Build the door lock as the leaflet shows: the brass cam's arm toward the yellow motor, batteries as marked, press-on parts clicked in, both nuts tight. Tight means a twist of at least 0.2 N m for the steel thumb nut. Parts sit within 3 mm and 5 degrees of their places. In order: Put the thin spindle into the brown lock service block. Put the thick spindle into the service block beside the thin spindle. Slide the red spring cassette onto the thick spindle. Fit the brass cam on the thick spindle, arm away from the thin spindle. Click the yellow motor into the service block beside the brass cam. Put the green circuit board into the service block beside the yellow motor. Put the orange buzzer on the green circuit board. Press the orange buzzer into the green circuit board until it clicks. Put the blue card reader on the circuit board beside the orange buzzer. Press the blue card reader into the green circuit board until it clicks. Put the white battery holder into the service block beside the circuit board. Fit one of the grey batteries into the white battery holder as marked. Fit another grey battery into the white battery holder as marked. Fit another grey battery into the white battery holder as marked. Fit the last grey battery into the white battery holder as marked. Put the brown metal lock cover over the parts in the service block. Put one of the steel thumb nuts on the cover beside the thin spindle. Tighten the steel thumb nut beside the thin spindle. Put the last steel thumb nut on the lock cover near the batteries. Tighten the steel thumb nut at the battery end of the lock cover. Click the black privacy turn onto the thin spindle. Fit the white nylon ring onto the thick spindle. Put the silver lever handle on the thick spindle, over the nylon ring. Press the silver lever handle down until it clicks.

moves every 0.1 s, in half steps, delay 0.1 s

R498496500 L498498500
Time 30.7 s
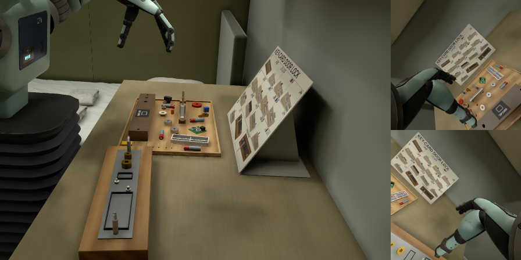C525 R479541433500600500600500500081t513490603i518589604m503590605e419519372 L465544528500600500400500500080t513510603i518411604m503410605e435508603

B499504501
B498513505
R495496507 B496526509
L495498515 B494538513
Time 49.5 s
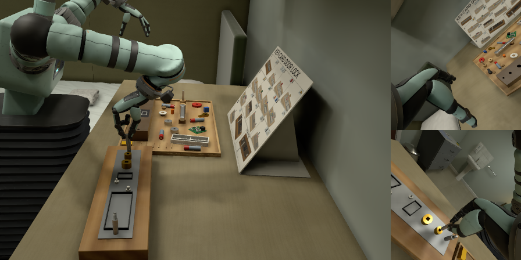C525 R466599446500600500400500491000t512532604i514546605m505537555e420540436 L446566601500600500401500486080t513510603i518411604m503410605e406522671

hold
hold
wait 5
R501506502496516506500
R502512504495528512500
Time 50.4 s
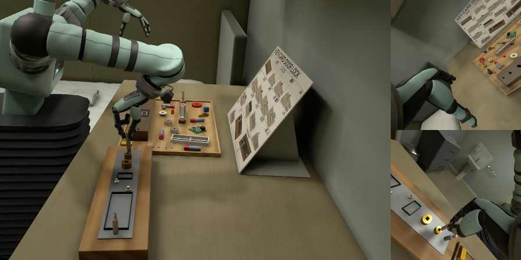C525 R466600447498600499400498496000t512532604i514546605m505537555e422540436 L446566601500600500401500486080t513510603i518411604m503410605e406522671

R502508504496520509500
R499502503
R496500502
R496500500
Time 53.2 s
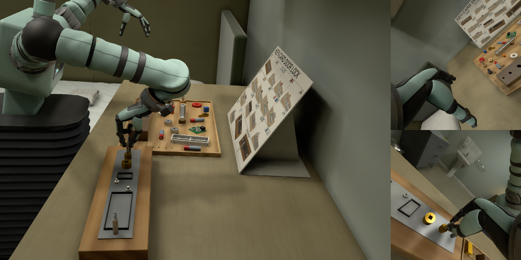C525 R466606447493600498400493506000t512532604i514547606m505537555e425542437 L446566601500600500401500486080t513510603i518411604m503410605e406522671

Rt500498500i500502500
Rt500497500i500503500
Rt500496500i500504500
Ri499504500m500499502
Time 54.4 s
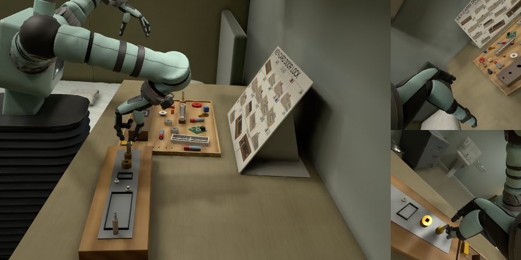C525 R466600447493600498400494506007t512526604i513553606m505536560e424540437 L446566601500600500401500486080t513510603i518411604m503410605e406522671

Rm500500502
hold
hold
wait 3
R498478505t500498500i499502499
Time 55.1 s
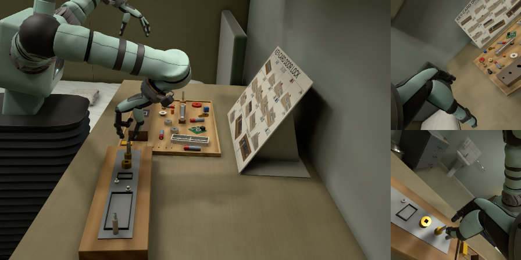C525 R466600447493600498400493506007t512525604i513553606m505536562e424540437 L446566601500600500401500486080t513510603i518411604m503410605e406522671

R499462512500502500500
R505470531500510500500i500502500
R510484555499520498500
R517496586499528498500
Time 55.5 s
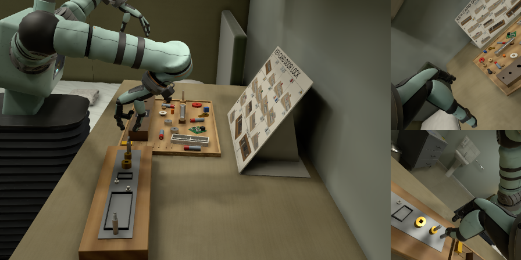C525 R467595452493600498401494511009t512524604i513555605m505536562e425539439 L446566601500600500401500486080t513510603i518411604m503410605e406522671

R523502607499536498500
R525502620499540498500
R524502622499540498500
R524502622501540497500
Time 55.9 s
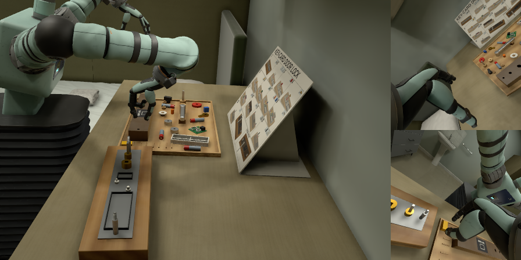C525 R473596475494600498407495537010t512524604i513555605m505536562e434542443 L446566601500600500401500486080t513510603i518411604m503410605e406522671

R525502624500542496500e542512530
R525502624500542496500e545510535
R524502622503542496500e544510538
R526502621503542496500
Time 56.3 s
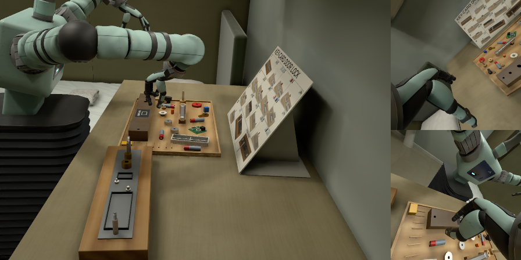C525 R479597502496600498423498563010t512524604i513555605m505536562e443544450 L446566601500600500401500486080t513510603i518411604m503410605e406522671

R526502621501542497500
R527502623501542497500
R526504621502542495500
R524504622502542495500
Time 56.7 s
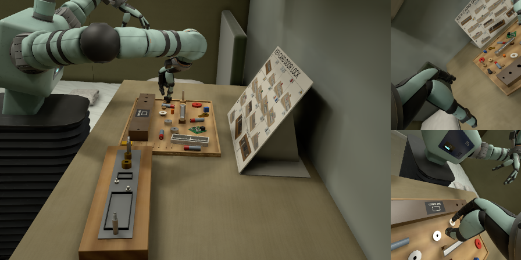C525 R485598528496600498446500584010t512524604i513555605m505536562e453547461 L446566601500600500401500486080t513510603i518411604m503410605e406522671

R524502622503540496500
R526502621503540496500
R526502621503542496500e530496577
R522502610503538496500e526494577
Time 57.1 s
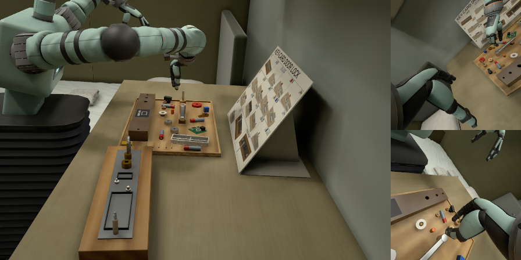C525 R491599555497600499474500596010t512524604i513555605m505536562e460547477 L446566601500600500401500486080t513510603i518411604m503410605e406522671

R519502594502532495500
R514510571502524495500
R511514548503518496500
R505522522
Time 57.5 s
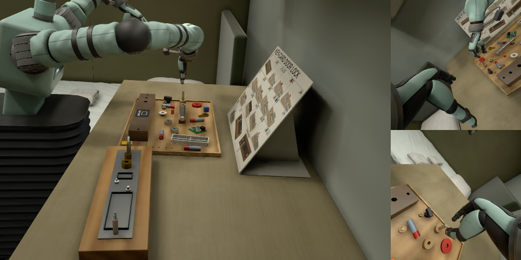C525 R496601574499600500495500600010t512524604i513555605m505536562e464547489 L446566601500600500401500486080t513510603i518411604m503410605e406522671

R500524504
R497514499
hold
hold
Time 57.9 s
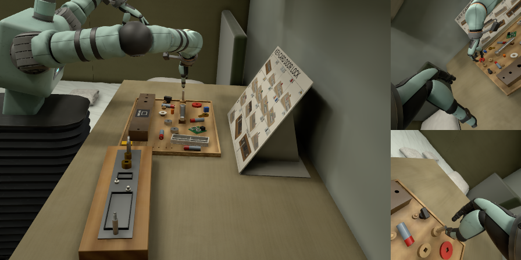C525 R496606576500600500497500600010t512524604i513555605m505536562e464549489 L446566601500600500401500486080t513510603i518411604m503410605e406522671

hold
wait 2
R498498496
hold
hold
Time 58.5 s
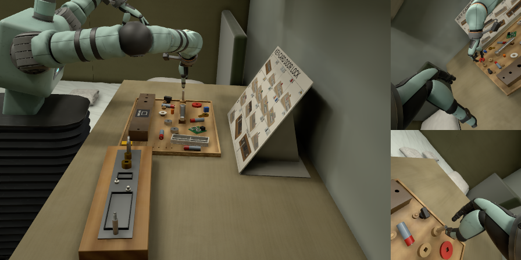C525 R496606575500600500497500600010t512524604i513555605m505536562e464549489 L446566601500600500401500486080t513510603i518411604m503410605e406522671

R497498499
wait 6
R499508498497500499500
R500518500
R500524500
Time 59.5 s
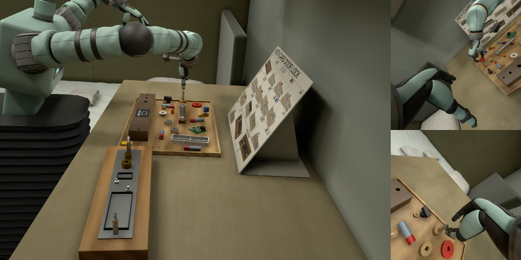C525 R496608575500600499497501600010t512524604i513555605m505536562e464550490 L446566601500600500401500486080t513510603i518411604m503410605e406522671

R499524498
R497518499
R497512499
hold
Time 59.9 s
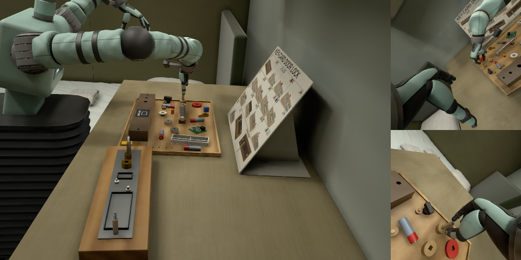C525 R497613575500600499497501600010t512524604i513555605m505536562e465553490 L446566601500600500401500486080t513510603i518411604m503410605e406522671

hold
hold
R497498499
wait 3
Rt500505500i500495500
hold
Ri500495500
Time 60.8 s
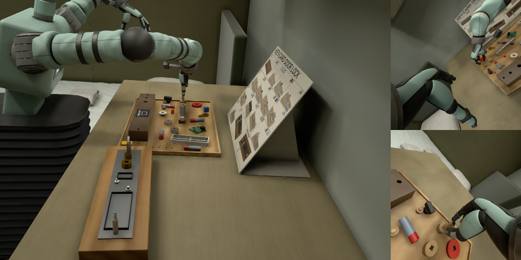C525 R497613575500600499497501600006t512526604i513553606m505536562e465553490 L446566601500600500401500486080t513510603i518411604m503410605e406522671

Rt500504500i500495500
Rt500504500
Rt501503499i501495498
Rt501507498i502491497m500500498
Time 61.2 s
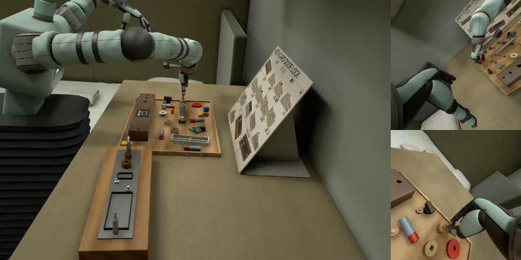C525 R497613575500600499497501600000t512530604i513548606m505536562e465553490 L446566601500600500401500486080t513510603i518411604m503410605e406522671

Rt501509497i502490496m500500497
hold
Rt501510497m500500497
Ri501492497
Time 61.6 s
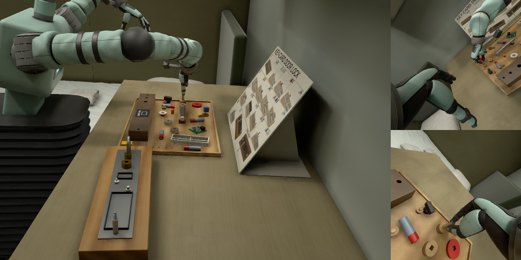C525 R497613575500600499497501600000t513530604i514546605m505537559e465553490 L446566601500600500401500486080t513510603i518411604m503410605e406522671

Rm500500497
hold
hold
Rt502509497m500500498
hold
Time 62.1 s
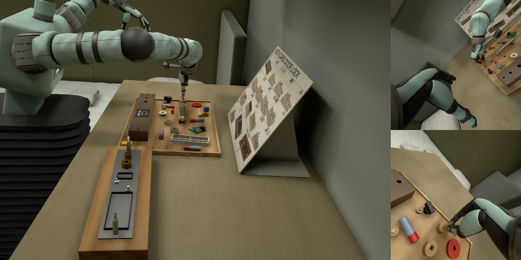C525 R497613575500600499497501600000t513531604i514546605m505537556e465553490 L446566601500600500401500486080t513510603i518411604m503410605e406522671

hold
Rt501509497
hold
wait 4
R497482499
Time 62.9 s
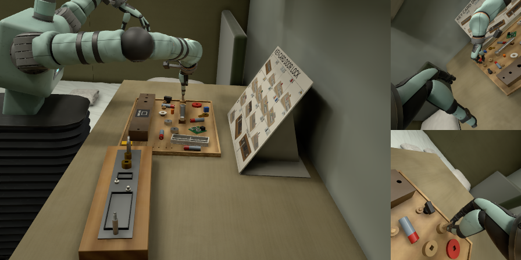C525 R497613575500600499497501600000t513531604i514546605m505537555e465553490 L446566601500600500401500486080t513510603i518411604m503410605e406522671

R497468499
R497464499
R497468499
R497480499
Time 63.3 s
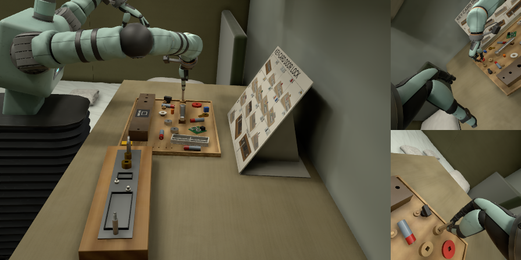C525 R497607575500600499497501600000t513531604i514546605m505537555e464549490 L446566601500600500401500486080t513510603i518411604m503410605e406522671

hold
R499496498
hold
hold
hold
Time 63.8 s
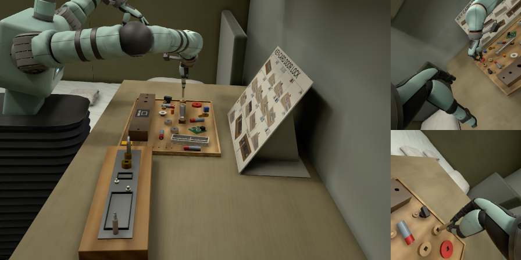C525 R497606575500600499497501600000t513531604i514546605m505537555e464549490 L446566601500600500401500486080t513510603i518411604m503410605e406522671

hold
R496478497
R495460489500498500500
R489466465500490500500
R483478437500480500500
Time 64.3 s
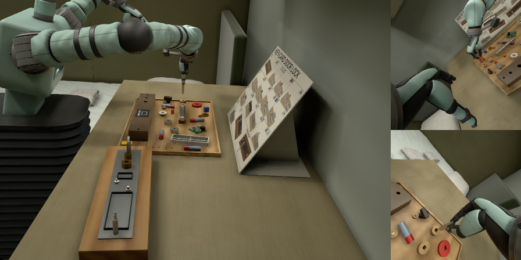C525 R496601572500600499494501600000t513531604i514546605m505537555e463546486 L446566601500600500401500486080t513510603i518411604m503410605e406522671

R480484407500470500500
R476484387500462500500
R471484378499460503500
R471484378499460503500
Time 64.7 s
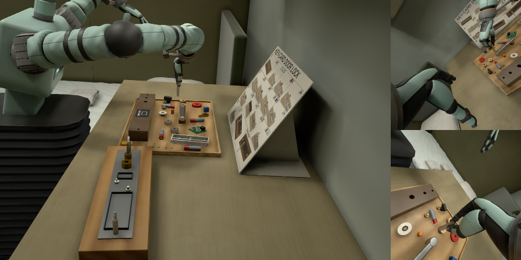C525 R491598549501600500469501595000t513531604i514546605m505537555e457546470 L446566601500600500401500486080t513510603i518411604m503410605e406522671

R472484378498458501500
R471484376498458501500
R472484378497458504500
R472484378497458504500
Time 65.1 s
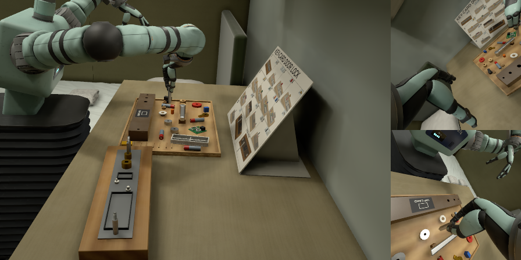C525 R485595522501600500441501581000t513531604i514546605m505537555e448545455 L446566601500600500401500486080t513510603i518411604m503410605e406522671

R473482377498460501500
R472484378498460501500
R471484378496458502500e460482471
R472484378496458502500e463480476
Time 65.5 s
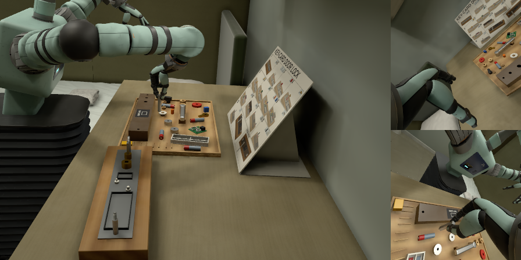C525 R479592495501600500419501559000t513531604i514546605m505537555e438542446 L446566601500600500401500486080t513510603i518411604m503410605e406522671

R472482378498458501500
R471484378498460501500
R471484378496460502500
R471482378496458502500
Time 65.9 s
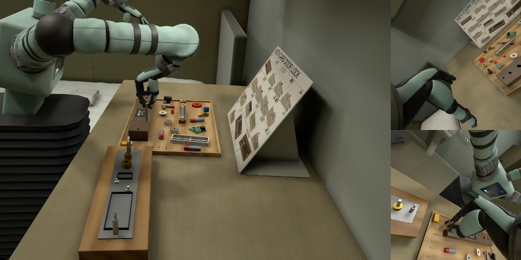C525 R474589467501600500405501532000t513531604i514546605m505537555e428539440 L446566601500600500401500486080t513510603i518411604m503410605e406522671

R473482381498458501500
R474484387498462501500
R475492403496468500500
R481504422496474500500
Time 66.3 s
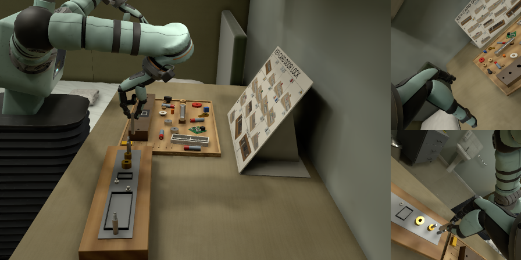C525 R468587443501600501400501505000t513531604i514546605m505537555e420536437 L446566601500600500401500486080t513510603i518411604m503410605e406522671

R489530452498482501500
R494550479498490501500
R496546493
R497530499
